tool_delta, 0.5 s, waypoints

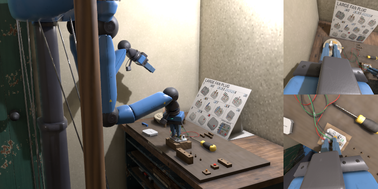R 161 550 1506, 16 94 30, 89 0 -46, 15. L 53 290 1890, 69 65 32, 41 0 -91, 15. Base. Camera 638, 0 23 97, 100 2 0

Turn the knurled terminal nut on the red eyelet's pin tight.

R498495500541500387500 L500500500 B500500500
